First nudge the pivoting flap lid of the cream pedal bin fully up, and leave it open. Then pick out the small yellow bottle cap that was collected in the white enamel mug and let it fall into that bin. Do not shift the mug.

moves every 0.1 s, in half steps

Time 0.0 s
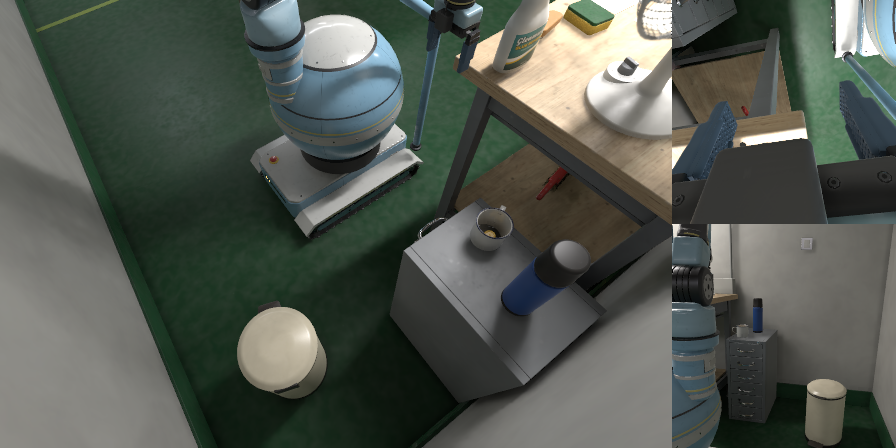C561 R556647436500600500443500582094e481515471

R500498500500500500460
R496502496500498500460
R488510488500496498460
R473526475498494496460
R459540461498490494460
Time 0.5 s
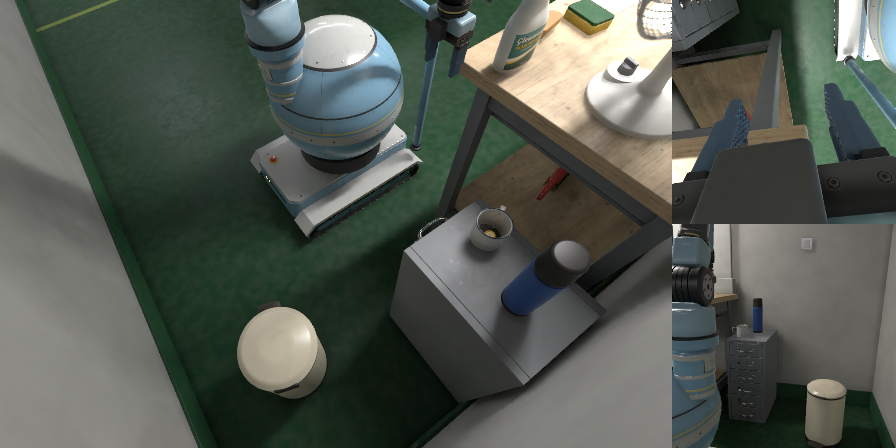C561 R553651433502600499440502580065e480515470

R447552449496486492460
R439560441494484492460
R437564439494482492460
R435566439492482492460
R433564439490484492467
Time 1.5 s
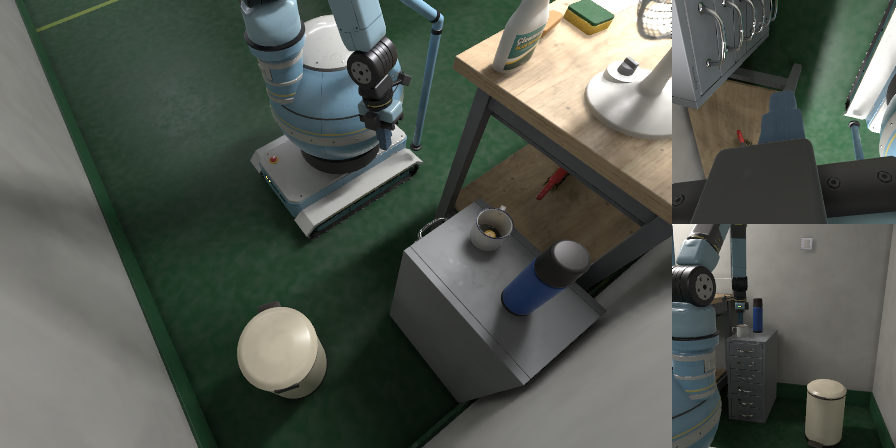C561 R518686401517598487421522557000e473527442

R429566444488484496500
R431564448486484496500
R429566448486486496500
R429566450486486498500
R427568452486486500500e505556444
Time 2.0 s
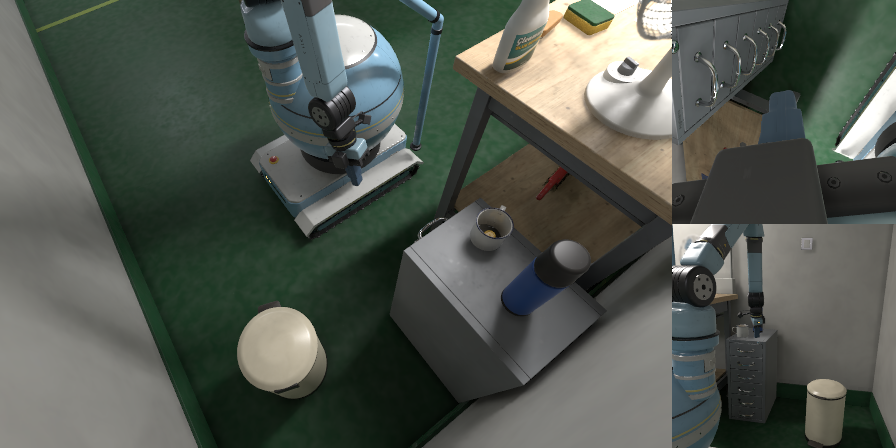C561 R501702388522595479415529544000e470539425

R427566454486484500500e507560444
R425568454486484500500e509564446
R427568456486486502500
R425568456484486504500
R425568458482486506500
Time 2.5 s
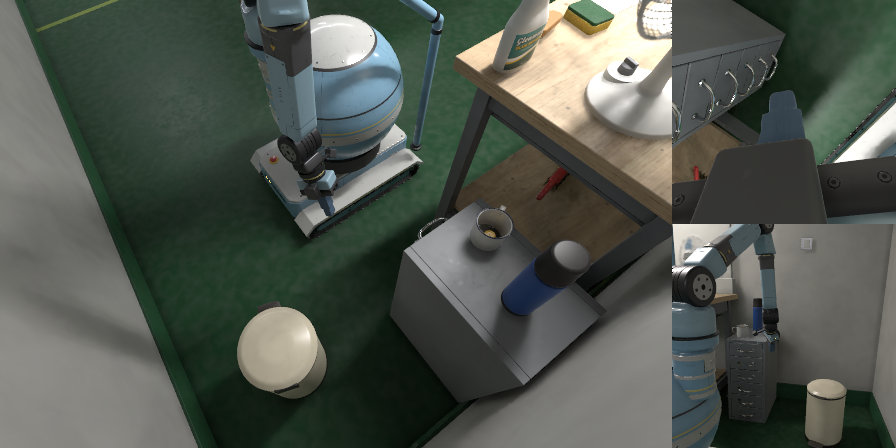C561 R480723375525592470409533525000e471557410

R423570458482486508500
R425570458482486510500e523588455
R423568458482486512500e523592457
R423568460480484512500e519596460
R421568460480486512500e513602462
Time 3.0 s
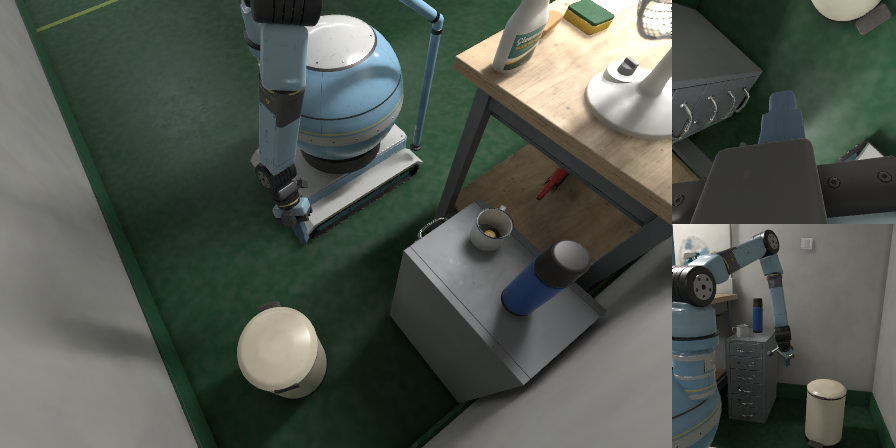C561 R461740365522589459404527509000e475580398

R423570460480486514500e511606466
R425570462478488514500e509610470
R423572464478488514500e503614472
R423572466478488516500e499616476
R423572466478488516500e496618482
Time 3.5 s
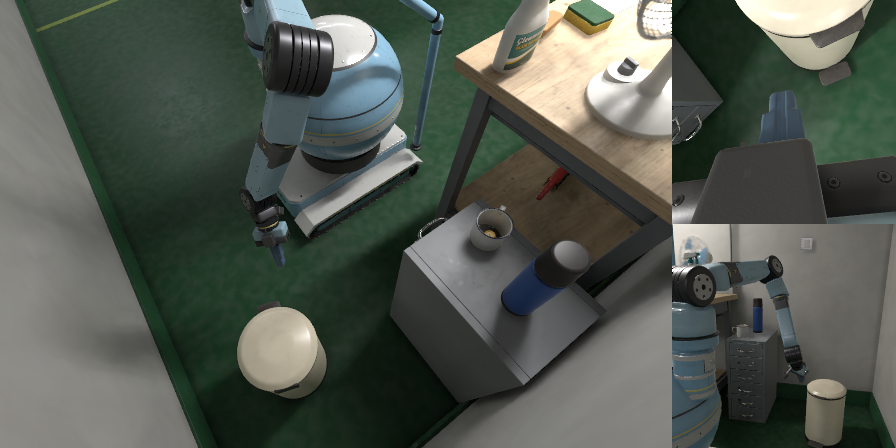C561 R439762354516582445401513491000e475609390

R427568468478490516500e494616486
R431562470480490516500e490608492
R445548477484492512500e488586496
R464530485488496508500
R484514490492498504500
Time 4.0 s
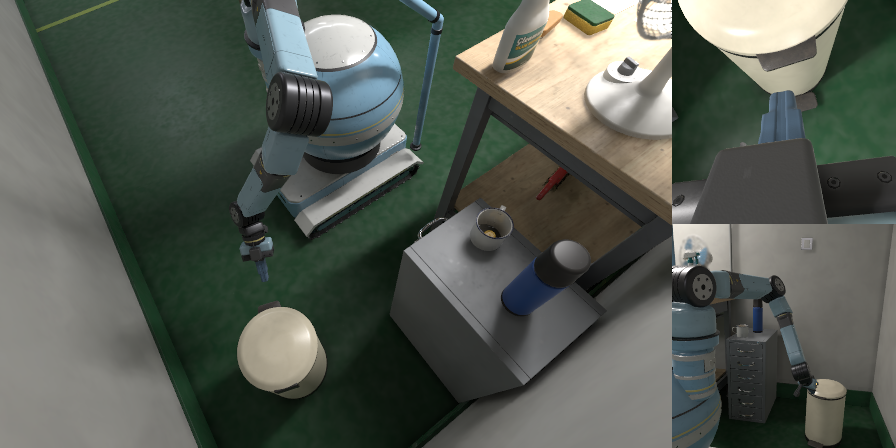C561 R424775348512575435401501483000e472633388

R494504496
hold
hold
hold
hold
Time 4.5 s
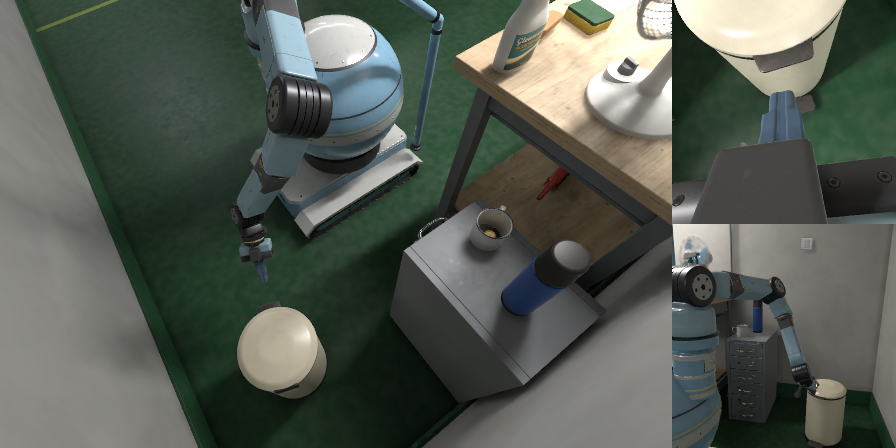C561 R424775347512574434402500483000e472635388

R502496500
hold
hold
hold
R500508498498500500500
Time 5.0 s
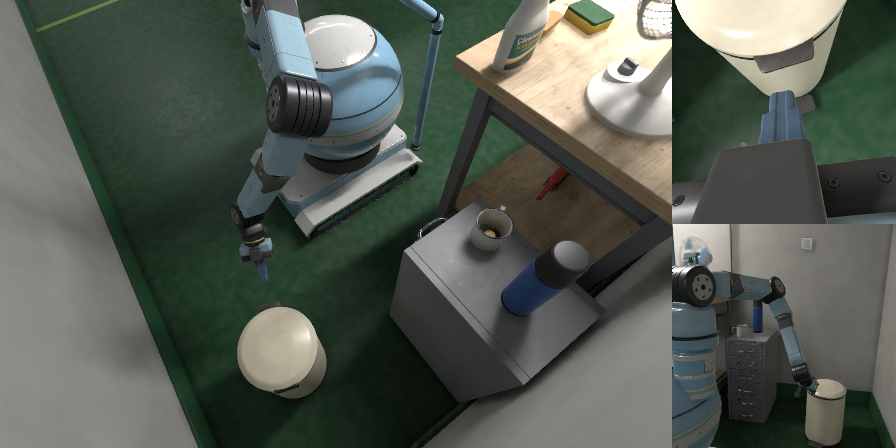C561 R424775347512574434401500483000e472635388

R500524492496500500500
R500548484494500500500e492558504
R500566478490500498500e488578506
R501570474490500498500e484578508
R503558468492500500500e482564508
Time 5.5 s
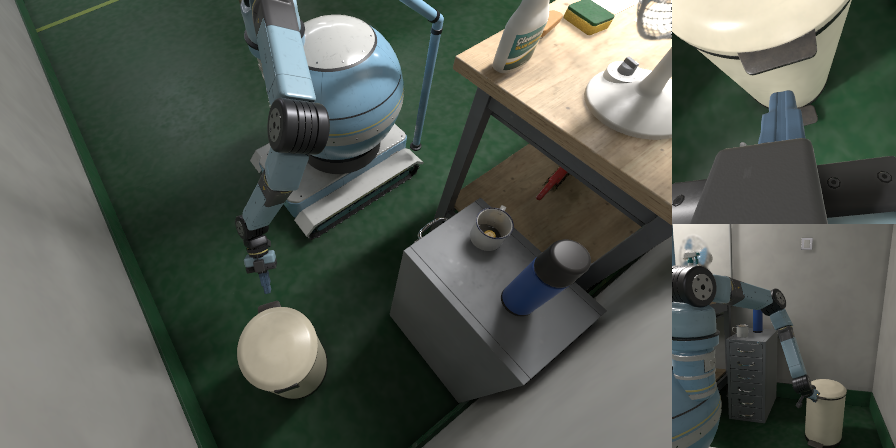C561 R424790342512569429402500483000e469649389

R505544464496500500500e486548506
R505534466e488536506
R505522468e490524504
R505510472498500500500e494514502
R504488480e500496498
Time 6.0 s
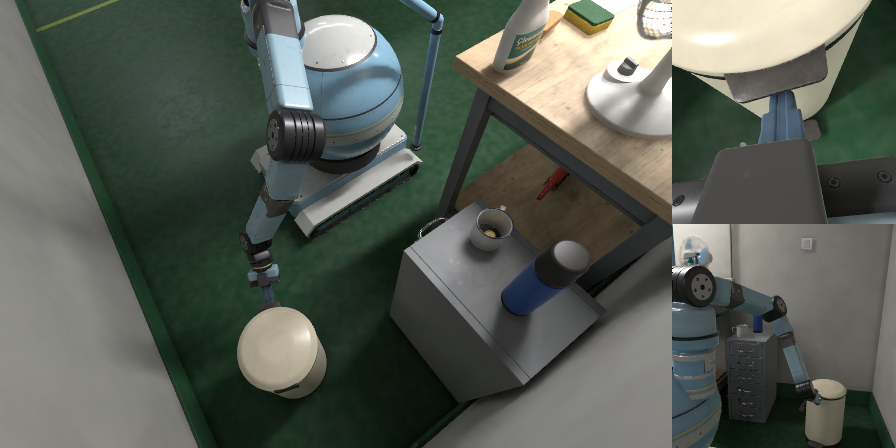C561 R426797333513568428402500482000e466658390

R500470492e504476496
R500454494e508460494
R502442494e512450492
R506422486e514434492
R508406478e516418492
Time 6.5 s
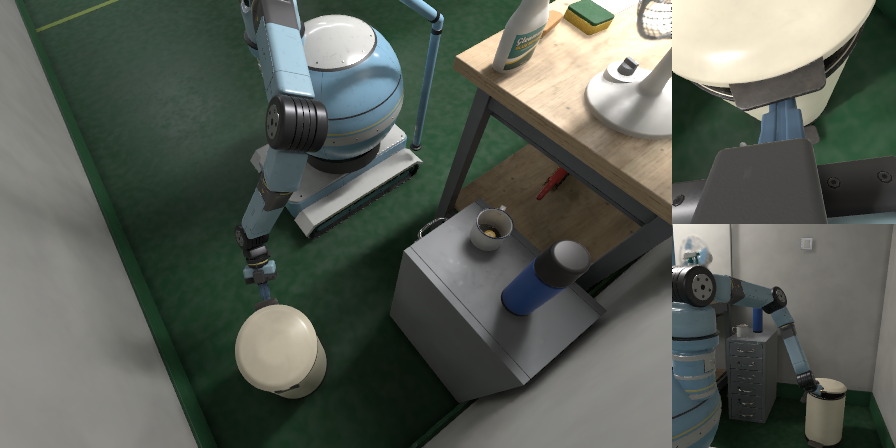C561 R426783331513568428402500482000e469647388

R511398470e516410494
R513398464e514410498
R515398456498500500500e510412500
R517402448e508416502
R519408440e506424504
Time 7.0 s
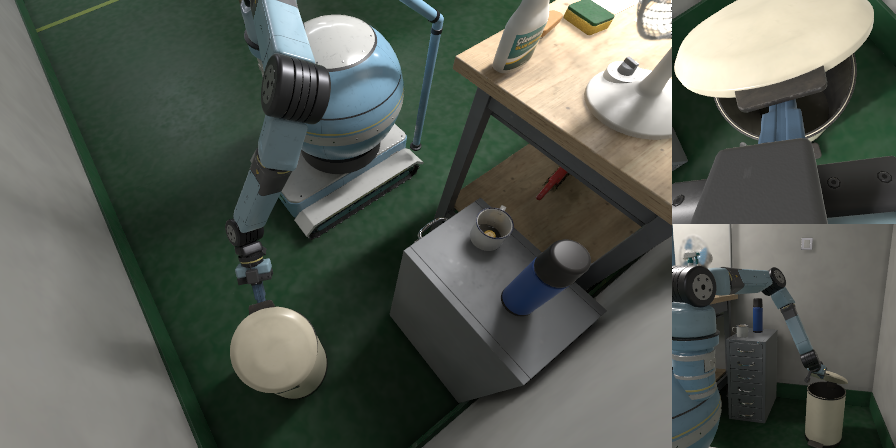C561 R430757320512568427402500483000e472623388

R521412434e504430506
R522420427e500440506
R524426421498500500500e496450504
R526436417e492462504
R526444413e488474500
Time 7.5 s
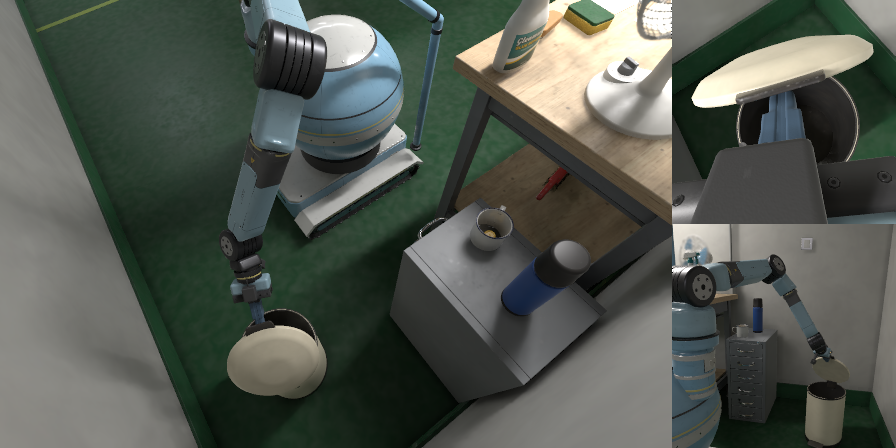C561 R436739300513567427402499483000e472608389

R528452407e484486498
R528460405498500500500e478498494
R528470407e474512493
R526480411e472522491
R522488425e474528491
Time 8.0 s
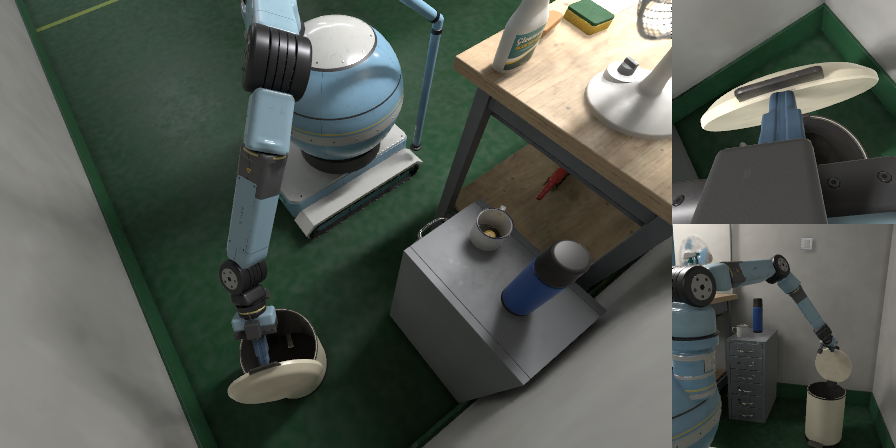C561 R443731276513566426402499483000e466608388

R519494442e476528493
R513496458e482524494
R509496470498500498500
R506498484
hold
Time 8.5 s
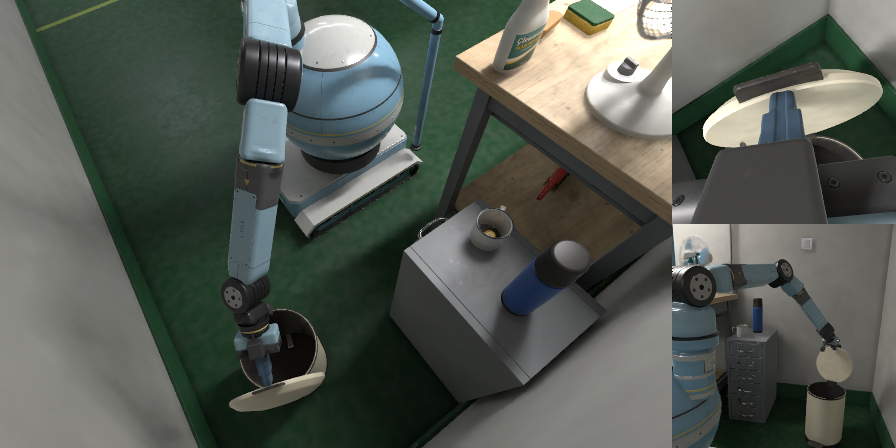C561 R446731267513566426402500483000e461614386

hold
hold
R498492512500500500536
R495484528
R497470552
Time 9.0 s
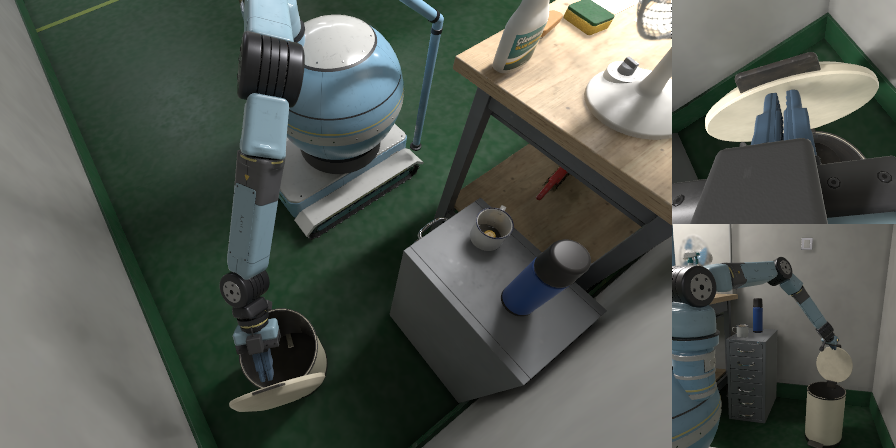C561 R445729271513566426402500483011e462611387

R504460570502500500500
R526448573504502502500e557422529
R550444569506504502500e567422535
R573440560506504502500e567422541
R583442550508506500500e561426543
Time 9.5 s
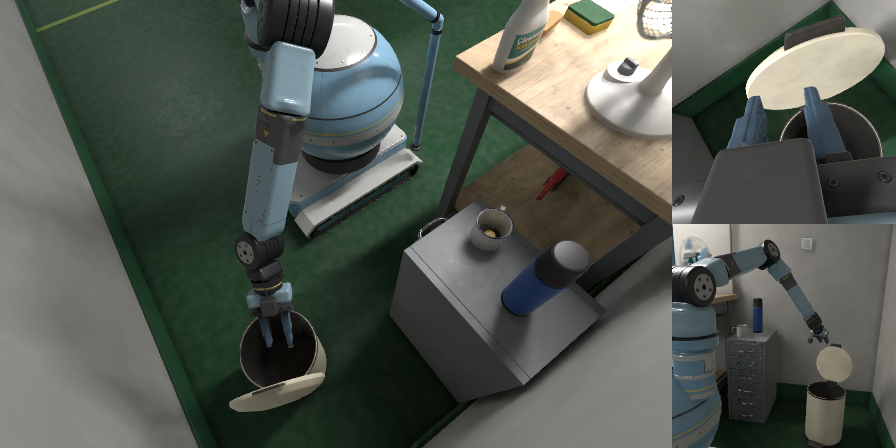C561 R456716289511569428401500485036e477591395

R593442546508506500500
R591442544508506502500
R593442544508504502500
R593444544508502502500
R593446544508502502500e535440549
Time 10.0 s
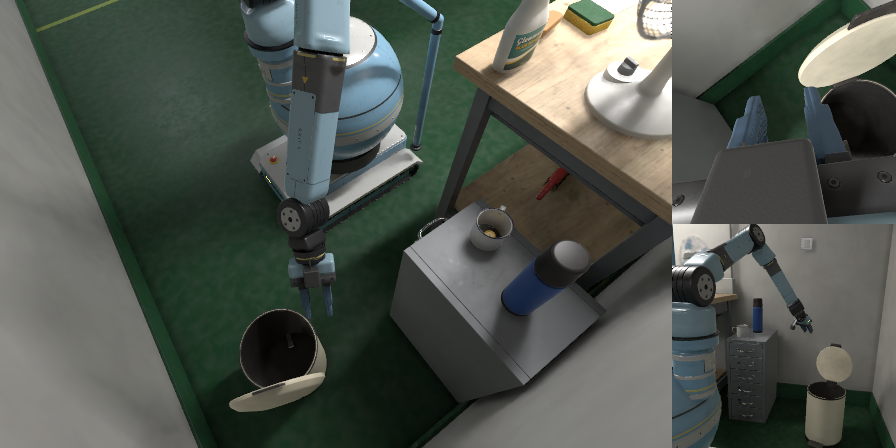C561 R478702299508573432401500489036e490573407

R595448546510500502500e529444549
R597450546510498504500
R595454546510496506500
R599458548512494506500
R599460548512490506500
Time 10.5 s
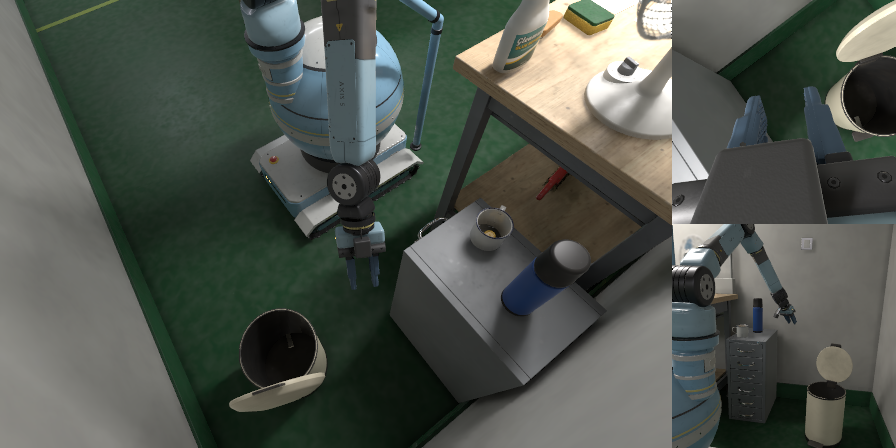C561 R503690311506579439401497487036e495559419

R601464550514486506500
R601470550514484508500
R601474550514482508500
R605480552516478510500
R603484550518472512500
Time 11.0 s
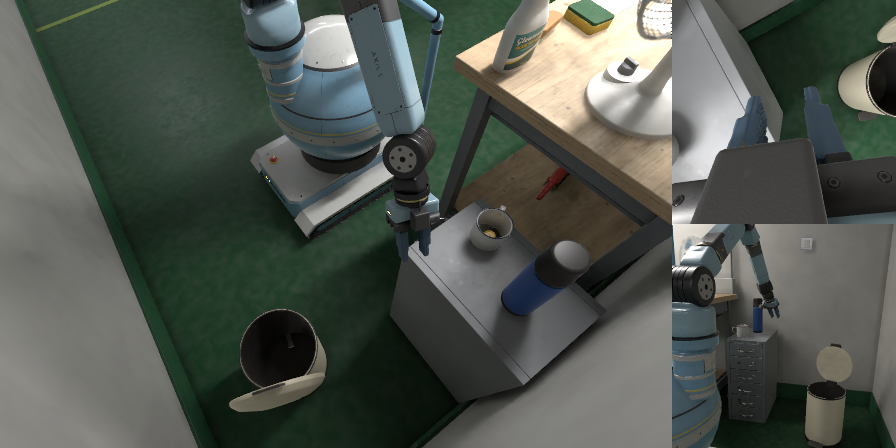C561 R533683326508588453405492468036e490552422

R601492552518470512500
R595500548518468512500
R589506546518466512500
R577510540518466512500e489540464
R573514540516466512500
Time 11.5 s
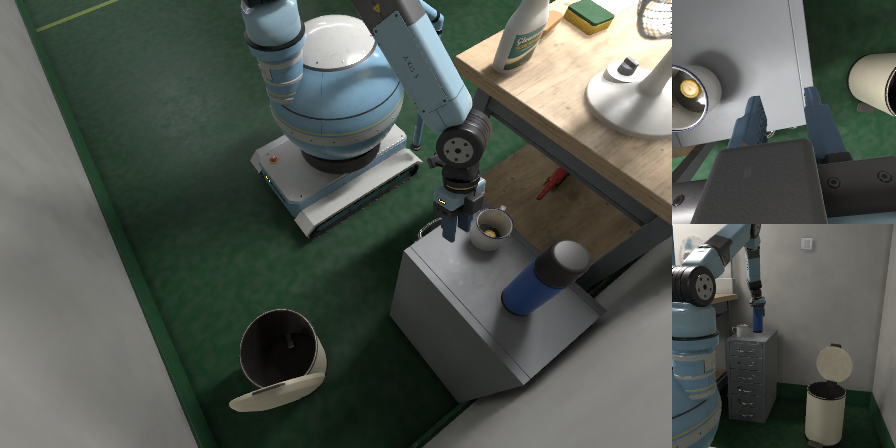C561 R556684338509595470420489440036e486558415

R567516535516466510500
R565518535516464510500
R557522531516464512500
R559522533516466512500
R557522533514466510500
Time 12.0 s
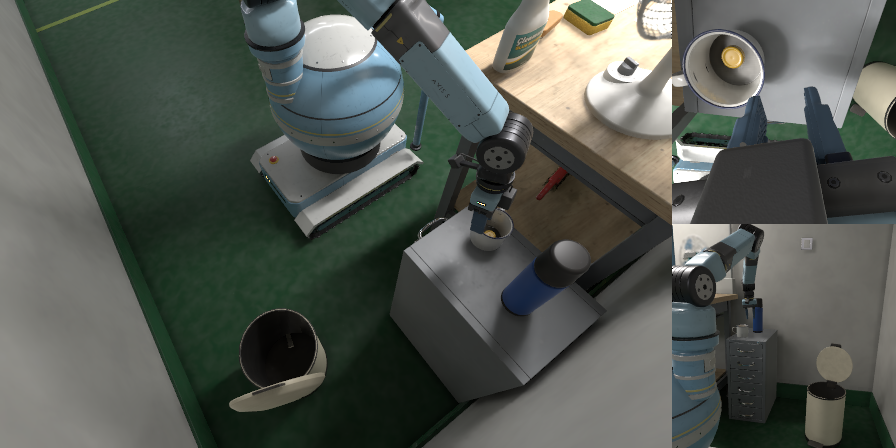C561 R572690347506599488445493417036e490571408

R555520531514466510500
R553520529514468510500
R547518527514470510500
R534512519510478506500
R522506512506486504500
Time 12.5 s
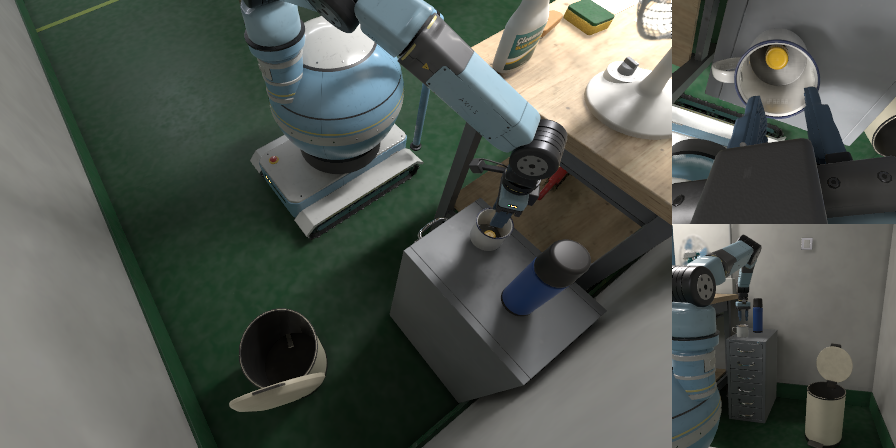C561 R584694354501600500468500405036e498585406

R510502506
hold
hold
hold
hold
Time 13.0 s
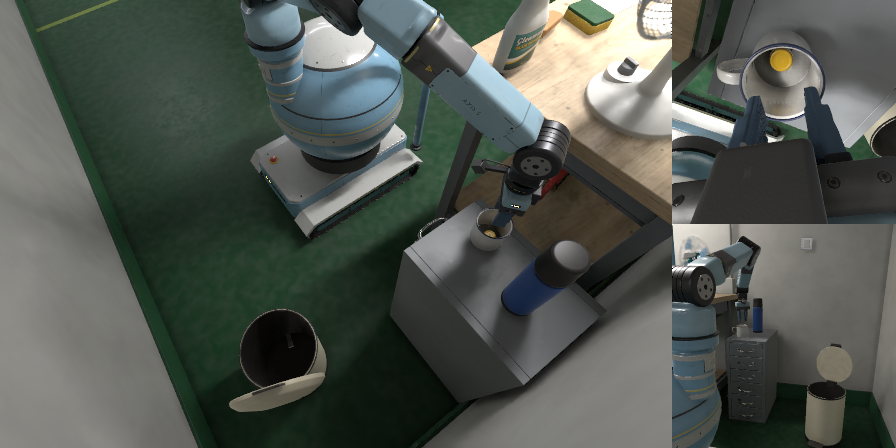C561 R585695354500600500469500405036e500587406

hold
hold
hold
R500508502
R500522502
